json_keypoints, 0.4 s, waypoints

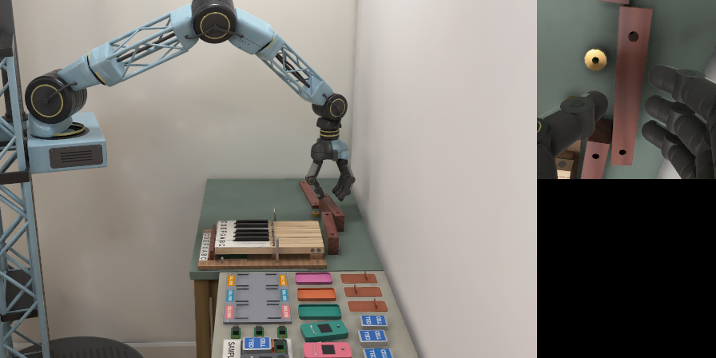R 848 -123 90, 3 0 -100, 99 -12 3, 34, tips 0 -30 176, 30 28 178, 0 28 178, -30 28 178. Camera 5 -2009 833, 30 90 -32, 95 -32 0
{"arm": {"points": [844.1, -122.9, 209.9, 821.4, -120.0, 89.1, 875.0, -126.6, 90.9], "thumb": [0.0, -29.5, 176.2], "index": [30.3, 27.7, 178.1], "middle": [0.0, 27.7, 178.0], "ring": [-30.3, 27.7, 178.0]}}

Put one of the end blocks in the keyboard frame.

{"arm": {"points": [845.9, -122.7, 176.5, 824.3, -119.6, 55.5, 877.7, -127.6, 57.8], "thumb": [0.0, -29.7, 176.1], "index": [30.3, 27.8, 178.0], "middle": [0.0, 27.8, 177.9], "ring": [-30.3, 27.8, 178.0]}}
